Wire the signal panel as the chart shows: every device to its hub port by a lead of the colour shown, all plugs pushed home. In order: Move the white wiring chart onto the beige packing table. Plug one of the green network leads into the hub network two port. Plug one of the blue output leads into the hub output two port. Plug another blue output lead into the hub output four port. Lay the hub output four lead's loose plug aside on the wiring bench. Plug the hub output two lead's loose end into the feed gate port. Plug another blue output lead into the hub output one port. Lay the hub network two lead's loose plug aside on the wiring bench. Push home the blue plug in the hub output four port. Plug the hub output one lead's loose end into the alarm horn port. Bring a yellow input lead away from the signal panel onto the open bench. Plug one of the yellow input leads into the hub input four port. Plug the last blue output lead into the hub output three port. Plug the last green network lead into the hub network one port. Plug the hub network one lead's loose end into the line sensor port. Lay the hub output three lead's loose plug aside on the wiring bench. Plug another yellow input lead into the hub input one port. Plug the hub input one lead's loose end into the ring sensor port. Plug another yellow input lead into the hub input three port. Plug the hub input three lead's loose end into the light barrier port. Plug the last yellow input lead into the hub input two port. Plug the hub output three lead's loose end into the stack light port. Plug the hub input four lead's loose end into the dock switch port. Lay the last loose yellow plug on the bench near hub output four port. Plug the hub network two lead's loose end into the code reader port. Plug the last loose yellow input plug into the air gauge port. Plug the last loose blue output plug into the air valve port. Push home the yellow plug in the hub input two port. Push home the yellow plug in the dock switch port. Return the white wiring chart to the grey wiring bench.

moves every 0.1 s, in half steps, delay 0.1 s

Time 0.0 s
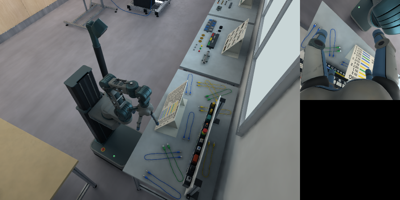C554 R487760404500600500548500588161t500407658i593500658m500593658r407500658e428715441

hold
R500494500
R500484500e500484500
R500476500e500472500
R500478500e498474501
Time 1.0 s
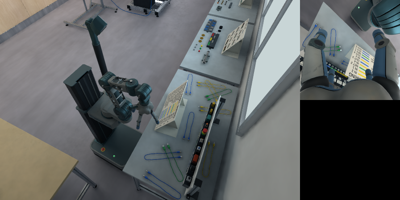C554 R487756404500600500548500588161t500407658i593500658m500593658r407500658e428711441

E486501
E464502
E436504
E407506
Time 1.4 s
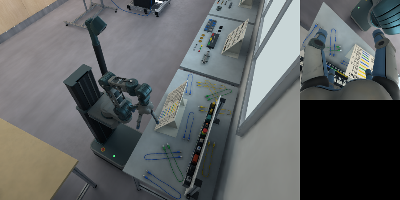C554 R487756404500600500548500588161t500407658i593500658m500593658r407500658e428711441

E381508
E360509
E344510
E335511
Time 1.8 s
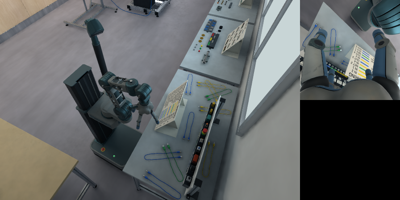C554 R487756404500600500548500588161t500407658i593500658m500593658r407500658e428711441

E333511
E338511
E350510
E367509
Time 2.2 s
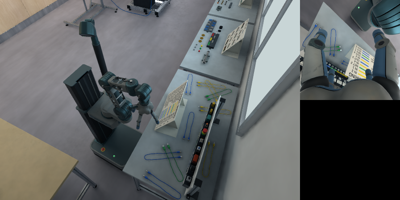C554 R487756404500600500548500588161t500407658i593500658m500593658r407500658e428711441

E391507
E418505
E449503
hold
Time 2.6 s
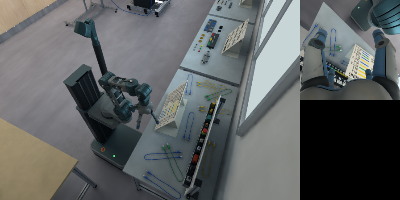C554 R487756404500600500548500588161t500407658i593500658m500593658r407500658e428711441

hold
hold
hold
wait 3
E508500
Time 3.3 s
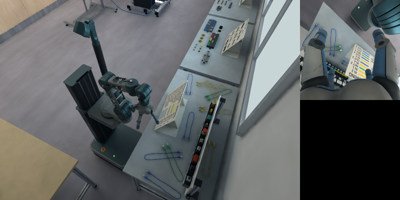C554 R487756404500600500548500588161t500407658i593500658m500593658r407500658e428711441

E526499
E553499
E581498
E608498
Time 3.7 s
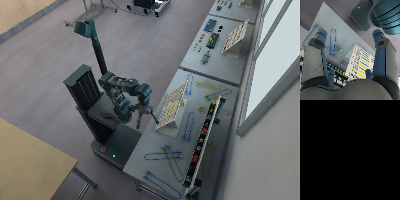C554 R487756404500600500548500588161t500407658i593500658m500593658r407500658e428711441

E631497
E649497
E661496
E666496
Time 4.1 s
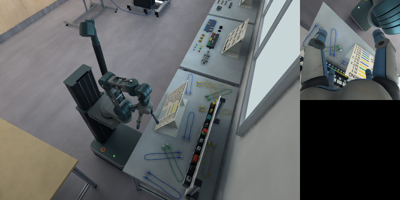C554 R487756404500600500548500588161t500407658i593500658m500593658r407500658e428711441

E664496
E656496
E641497
E621497
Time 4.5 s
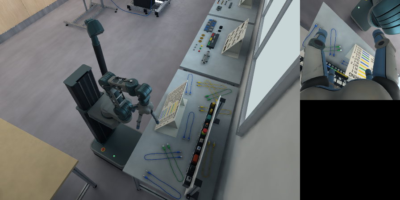C554 R487756404500600500548500588161t500407658i593500658m500593658r407500658e428711441

E595498
E566498
hold
hold
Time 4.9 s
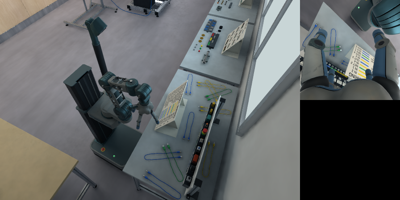C554 R487756404500600500548500588161t500407658i593500658m500593658r407500658e428711441

hold
hold
hold
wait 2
R513500512500502500500t500508500i492500500m500492500r508500500
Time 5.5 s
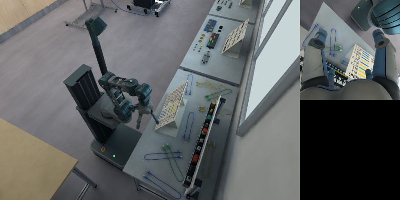C554 R487756404500600500548500588161t500407658i593500658m500593658r407500658e428711441

R529500523500504500500t500512500i488500500m500488500r512500500
R535500529499504498500t500511500i489500500m500489500r511500500
R535498529501506497500t500511499i490500499m500490499r510500499
R536498531501506497500t500511500i489500500m500489500r511500500
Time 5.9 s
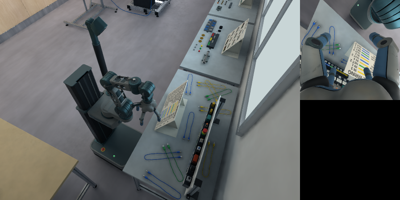C554 R492756408501600500551500586144t500419658i582500658m500582658r418500658e431710442

R539500534501506497500t500511500i489500500m500489500r511500500
R539500534501508497500t500512500i489500500m500489500r511500500
R539500532499508498500t500511500i489500500m500489500r511500500
R539500532499508498500t500511500i489500500m500489500r511500500
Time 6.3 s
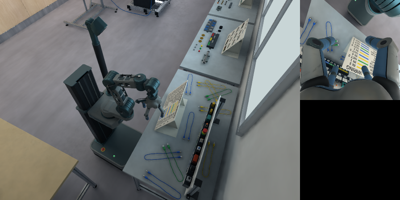C554 R501755415502600500555499583116t500434658i569500658m500569658r431500658e435709442

R541500533501508497500t500512500i489500500m500489500r511500500
R539500534501508497500t500512500i489500500m500489500r511500500
R539500532501508497500t500512500i488500500m500488500r512500500
R539500532501510497500t500512500i488500500m500488500r512500500
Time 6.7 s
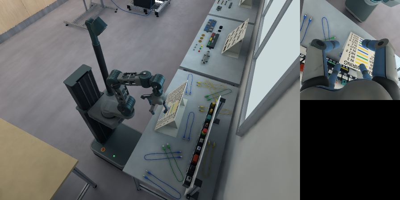C554 R509756422503600500560498580089t500448658i556500658m500556658r444500658e440709443

R539500532501510497500t500512500i488500500m500488500r512500500
R539500532501510497500t500513500i487500500m500487500r513500500
R539500532501510497500t500506500i487500500m500487500r513500500
R539500534499510496500t500505500i494500500m500494500r506500500
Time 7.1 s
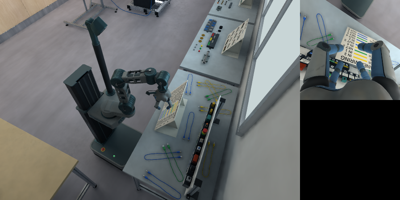C554 R518756429504600501566497575059t500464658i542500658m500542658r458500658e446708444

R539502532499510496500i494500500m500494500r506500500
R539502532501512497500t500508498i491500497m500491497r509500497
R539502532501512497500t500501499i498500499m500498499r502500499
R539502532500512496500t500499500i499500500m500499500r501500500
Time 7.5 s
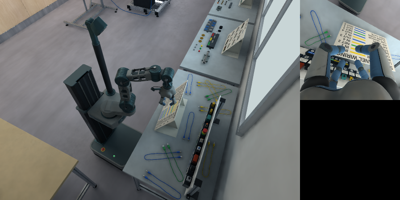C554 R526756436506600500573495569044t500469657i532500657m500532657r468500657e452708447

R539504534499512496500i502500501m500502501r498500501e527500530
R539504532499512496500e530502538
R539504532500512496500e529504540
R539506532500514496500e532506548
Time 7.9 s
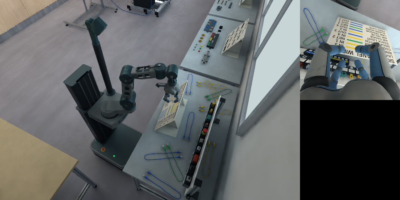C554 R535757443508600499578494562048t500467657i534500657m500534657r466500657e459708453

R539510532499514496500e534508560
R539512532499514496500e534514564
R536512531499514496500e534522559
R533516528499514496500e535530551
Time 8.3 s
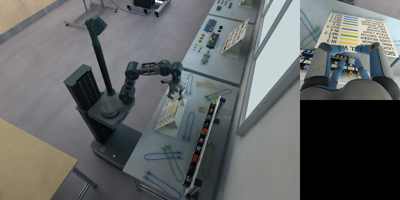C554 R543759450511599498584492553048t500467657i534500657m500534657r466500657e467710464

R532522526499514496500
R532526526497514497500e531546524
R530526522497512497500e532552520
R519528516499508496500
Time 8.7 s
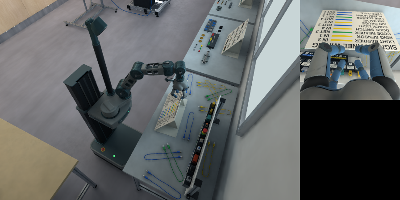C554 R551764456512599496589491545048t500467657i534500657m500534657r466500657e474717472

R513528510
R509530505
R507528508
R507518506
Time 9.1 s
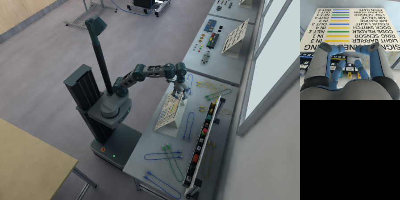C554 R553770459513599496590490542048t500467657i534500657m500534657r466500657e477724474

hold
hold
hold
R505522491502500510500
R509544484505500517500
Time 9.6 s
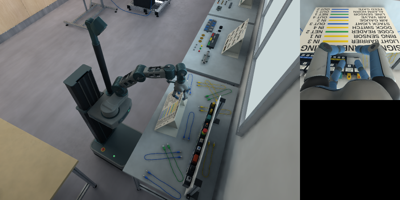C554 R554771459513599496590490542048t500467657i534500657m500534657r466500657e478727474

R508558482506500519500
R498556490506500515500
R490546497
R491534499
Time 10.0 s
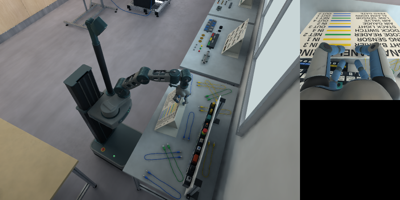C554 R555782457501600499591500542048t500467657i534500657m500534657r466500657e485728470

R494518502500500500500
hold
hold
Rm500495500r505500500
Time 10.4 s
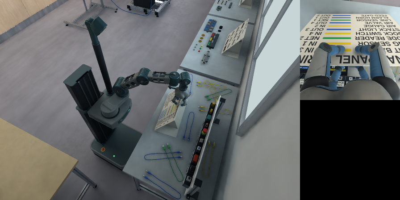C554 R553787457500600500591500542048t500467657i534500657m500534657r466500657e484731471

hold
Rm500495500r505500500
Rm500495500r505500500
Rm500495500r505500500
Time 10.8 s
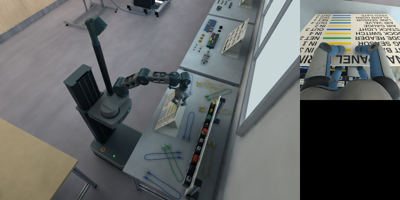C554 R553787457500600500591500542044t500467657i534500657m500529657r471500657e484731471

Rm500495500r505500500
Rm500495500r505500500
Rm500495500r505500500
Rm500495500r505500500
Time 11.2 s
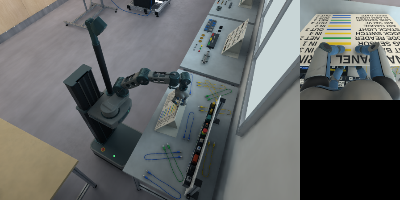C554 R553787457500600500591500542038t500467657i534500657m500524657r476500657e484731471

Rm500495500r505500500
Rm500495500r505500500
Rm500495500r505500500
Rm500495500r505500500
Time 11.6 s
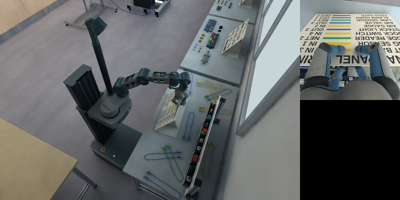C554 R553787457500600500591500542033t500467657i534500657m500518657r482500657e484731471

Rm500495500r505500500
Rm500495500r505500500
Rm500495500r505500500
Rm500495500r505500500
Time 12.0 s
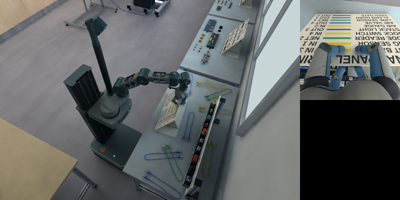C554 R553787457500600500591500542027t500467657i534500657m500512658r488500658e484731471

Rm500494499r506500499
Rt500505499i492500498m500491495r509500495
Rt500505498
Rt500506498i491500497m500491494r509500494
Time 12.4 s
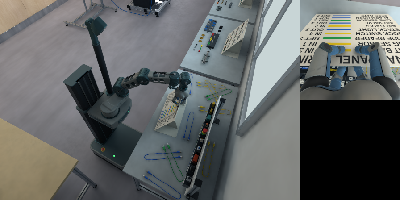C554 R553787457500600500591500542023t500469657i531500657m500510658r490500658e484731471

Rm500491495r509500495
Rt500502500
Ri498500500
hold
R497498499i498500500
R486490503t500501500i497500499m500489495r511500495
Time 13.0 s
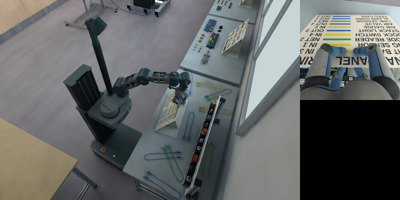C554 R553787457500600500591500542018t500473656i526500655m500510658r490500658e484731471

R470482510t500502499i496500498m500488494r512500494
R452472519t500503499i495500498m500486493r513500493
R437468525t500504499i495500498m500485492r515500492
R427470527i495500498m500484491r516500491
